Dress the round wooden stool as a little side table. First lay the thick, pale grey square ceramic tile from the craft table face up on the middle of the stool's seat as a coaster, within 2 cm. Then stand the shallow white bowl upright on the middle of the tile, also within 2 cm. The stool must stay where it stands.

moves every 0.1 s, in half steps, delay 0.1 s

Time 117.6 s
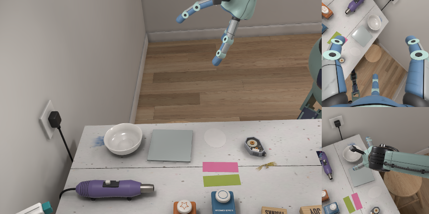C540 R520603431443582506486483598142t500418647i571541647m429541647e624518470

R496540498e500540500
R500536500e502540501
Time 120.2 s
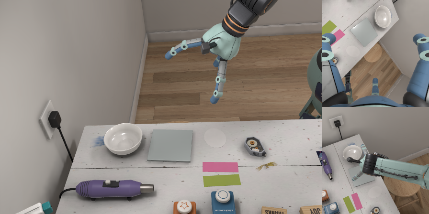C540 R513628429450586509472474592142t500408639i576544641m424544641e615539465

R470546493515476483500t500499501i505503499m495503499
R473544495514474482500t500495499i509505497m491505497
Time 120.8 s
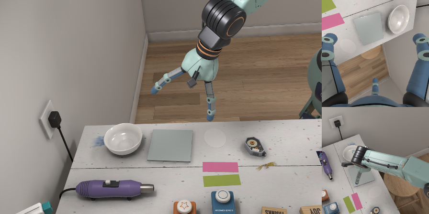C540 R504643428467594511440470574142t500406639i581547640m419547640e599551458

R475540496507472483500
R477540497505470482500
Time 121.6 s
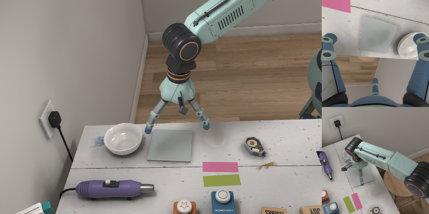C540 R494662426490599505408488537142t500406639i581547639m419547639e579573455

R481554497496472487500
R485552499496476491500
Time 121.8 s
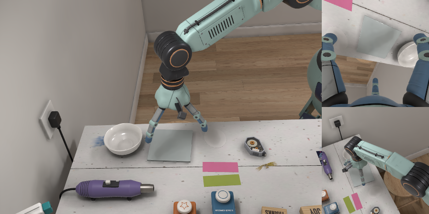C540 R492667425495600503404494526142t500406639i581547639m419547639e575580455

R488548498495480493500
R494538499496488495500
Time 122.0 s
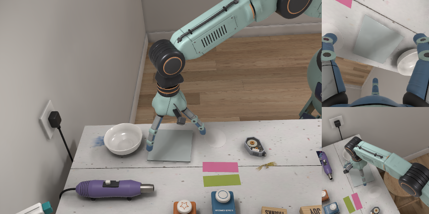C540 R491673425498600501401498517142t500406639i581547639m419547639e572586455

R496528500
R498516499500500500500
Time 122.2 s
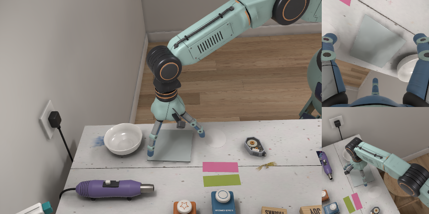C540 R490677425500600500401500513142t500406639i581547639m419547639e570591455

R500508500
R500504500
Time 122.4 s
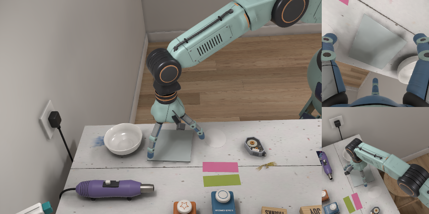C540 R490678425500600500401500514142t500406639i581547639m419547639e569592455

hold
hold
hold
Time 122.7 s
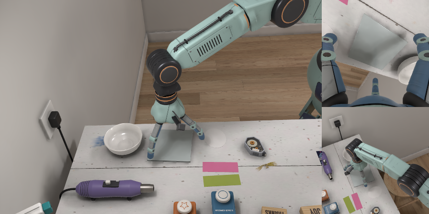C540 R490679425500600500401500514142t500406639i581547639m419547639e569593455

R500512500
R498526499500498500500
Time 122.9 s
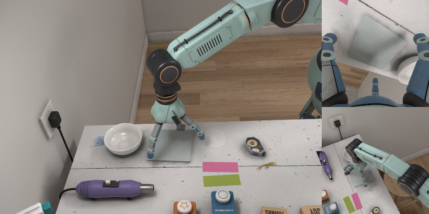C540 R490679425500600500401500514142t500406639i581547639m419547639e569593455

R499538497
R499540497
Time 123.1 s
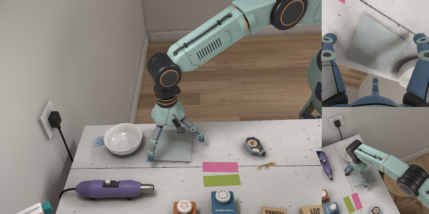C540 R490682425500600500401500513142t500406639i581547639m419547639e569594454

R500534500
R500524500
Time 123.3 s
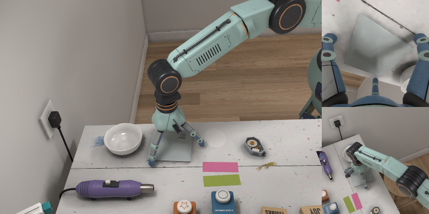C540 R490687424500600500401500513142t500406639i581547639m419547639e568597454

R500514500
hold
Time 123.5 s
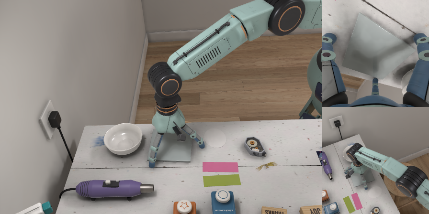C540 R490688425500600500401500513142t500405639i581547639m419547639e568598454

hold
Rt500507504i496498503m504498503
hold
Ri495497503m505497503
Rt500506504i495497504m506497504
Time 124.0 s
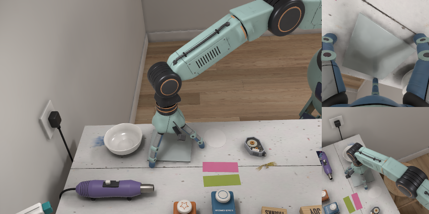C540 R490688425500600499401500513142t500406640i581547640m419547640e567598454

Ri495497504
Rt500507504i494496504
Rt500508504i492495505m507496504
Rm507496504
Ri492495505
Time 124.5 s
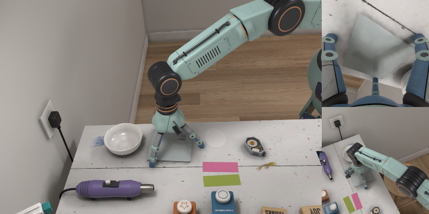C540 R490688425500600499401500513142t500407641i580546641m420546641e567598454

Ri492495505
Ri491495505
Rm506496504
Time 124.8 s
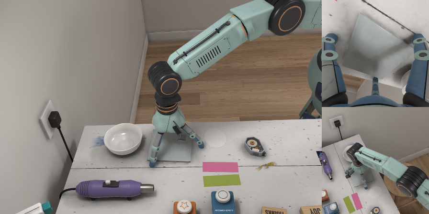C540 R490688424500600499401500513142t500407641i579546642m421546641e568598454

Rt500503501i494497503m502499501
Rt500512505i482489508m515491507
Rt500523508i468481510m529483510
Rt500531509i457475509m540477509
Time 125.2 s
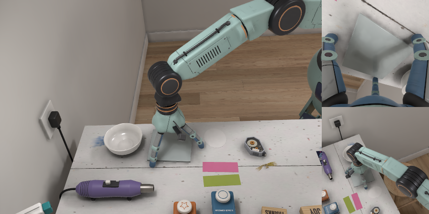C540 R490688424500600499401500513142t500408641i578545643m421545642e568598454

Rt500528508i461478507m536480507
Rt500527507i460479505m538481506
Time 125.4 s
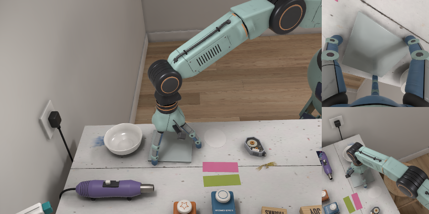C540 R490686424499600499401500513142t500417645i570538647m429538646e568597454

hold
hold
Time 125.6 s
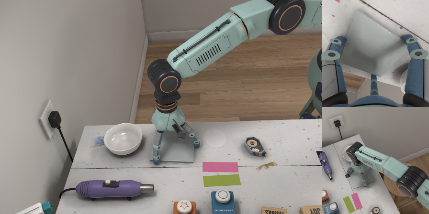C540 R490686424500600499401500513141t500421647i569534648m429535647e568598454

Rt500523504
R499518502
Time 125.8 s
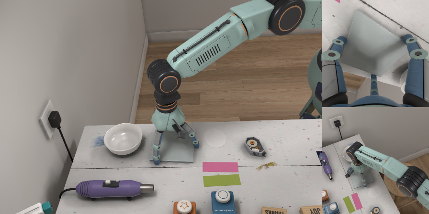C540 R490686424501600499401501513140t500422647i569534648m429535647e567598454

R499504502
R499490502
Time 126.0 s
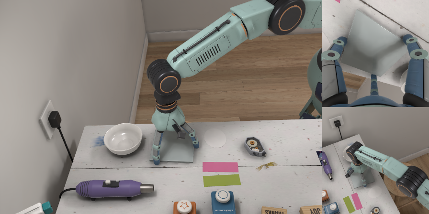C540 R490686424501600499401501513139t500423648i570534648m430535647e568598454

R499476502
R499456502
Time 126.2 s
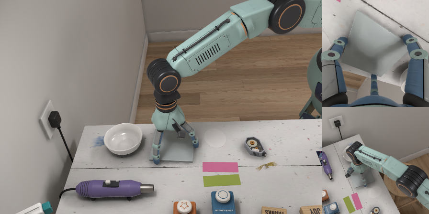C540 R490685425500600500401500513139t500424648i569534648m429535647e568597454

R502438505
R502428522t500517503i459485504m539485505
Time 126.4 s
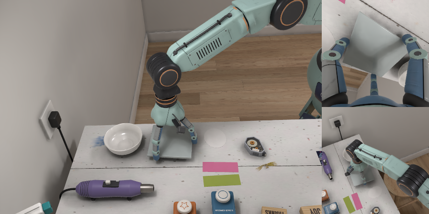C540 R490680425500600500401500513136t500427649i569533648m429534647e569594455

R504426549
R506442575
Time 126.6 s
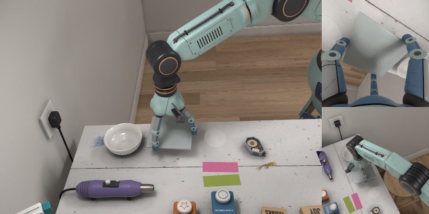C540 R490672428499600500401499513136t500427649i569533648m429534647e570589456

R507468596i458486503m540486504
R505490607
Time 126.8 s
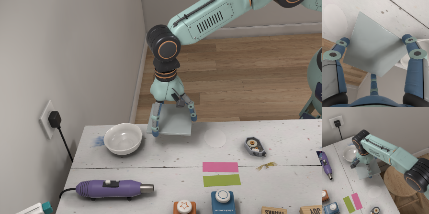C540 R491666437499600499401499513136t500427649i569533648m429534647e572581460

R506500609
R508510606
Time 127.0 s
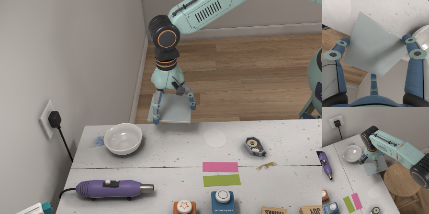C540 R492666450499600499401499513136t500427649i569533648m429534647e573576465

R508524601t500516502m541487504
R506542598i457486503
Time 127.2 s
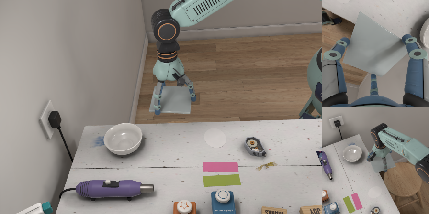C540 R493668461499600499401499513136t500427649i569533648m429534647e574573470

R506560589
R506574575
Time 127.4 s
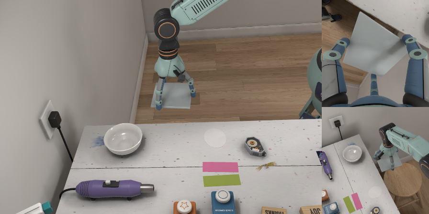C540 R493673472499600499401499513136t500428649i569534648m429534647e573572475

R504584565i457487503m542488504
R502588553
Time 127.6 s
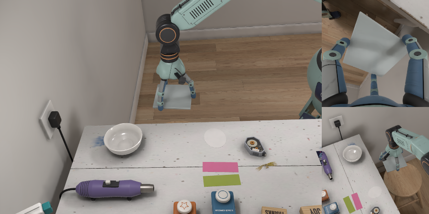C540 R494682480500600499401500513136t500428649i569534648m429534647e571575479

R503596547i457488503m541489504
R502600539
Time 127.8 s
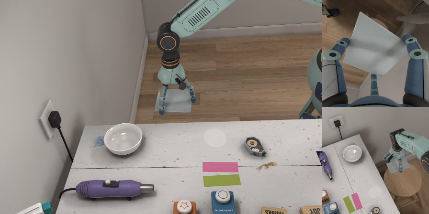C540 R494693485500600499401500513136t500428649i569534648m429535647e568579481

R501600532
R501604532t500514502m542489504
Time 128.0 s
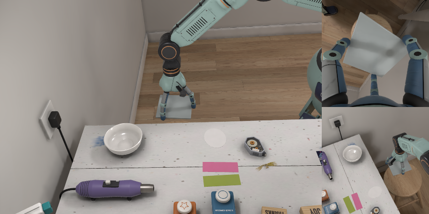C540 R494704489500600500401500513136t500428649i568534648m429535647e564586483

R501600532i457488503
R501604532
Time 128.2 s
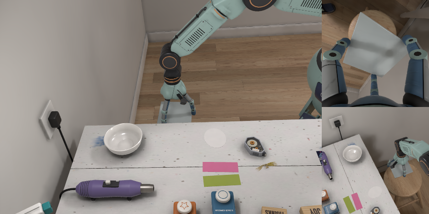C540 R495716493500600500401500513136t500428649i568534648m429535647e561594485

R501604528
R501600523500500500500m542489505
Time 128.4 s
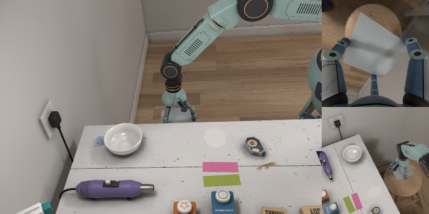C540 R495728497500600500401500513136t500428649i568535648m429535647e559603488

R501598519
R500592513t500513502i457489503m543489504
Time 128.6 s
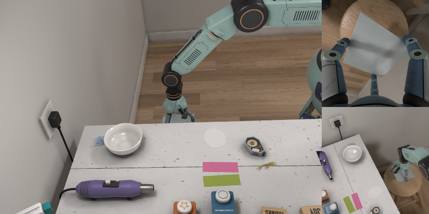C540 R495739499501600500401501513136t500429649i568535648m429535647e557613490

R499576506m545488504
R501560503m544489504
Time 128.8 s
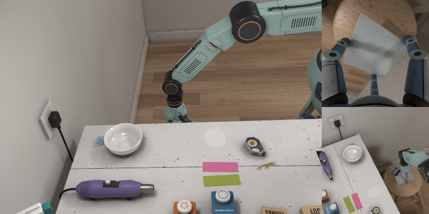C540 R495749500501600500401501513136t500429649i568535648m429535647e557623491

R499540502
R500524500t499512502
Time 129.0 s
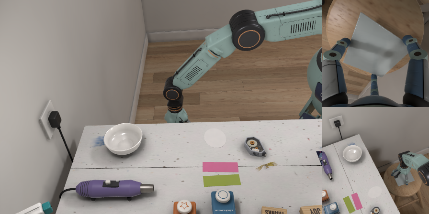C540 R495755501500600500401501513136t500429649i568535648m429536647e557630492

R500512500
Ri456489504
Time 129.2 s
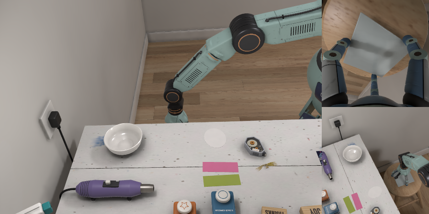C540 R495757501500600500401500513136t500429649i568535648m429536647e557634492

Rt499511502m544490505
Rm545489504
Ri454487503
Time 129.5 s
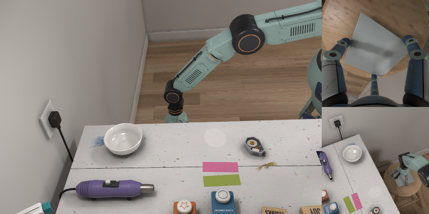C540 R495757501500600500401500513136t500429649i569536648m429536647e558634492

Ri454488503
R501502498m544489504
R501506498t499510501
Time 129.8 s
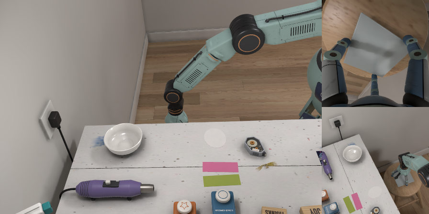C540 R495757501500600500401500513136t500429649i569536648m430537647e558634492

R500508500t499509501
R500508500t499509501i454489503m545489504
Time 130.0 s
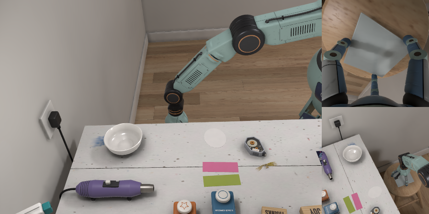C540 R495758500500600500401500513136t500429649i569536648m430537647e558635492

R500510500
R500510500
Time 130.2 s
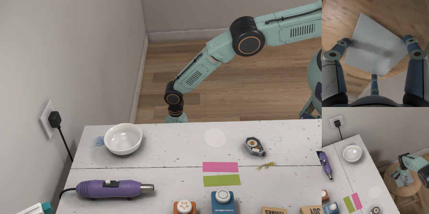C540 R495759501500600500401500513136t500429649i569536648m430537647e558636492

R500510500m545490504
R500510500t499508501
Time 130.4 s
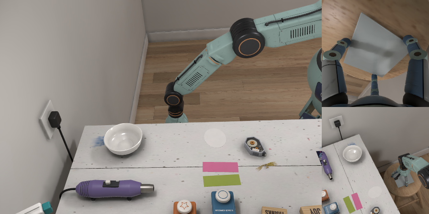C540 R495761501500600500401500513136t500429649i569536648m430537647e558638492

R500508500
R500508500i454490503
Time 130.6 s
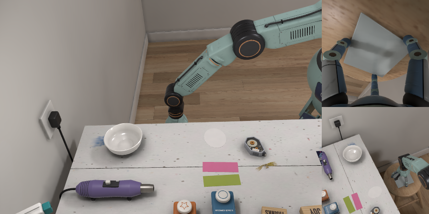C540 R495762501500600500401500513136t500429649i569536648m430537647e558640492

R500510500
R500510500
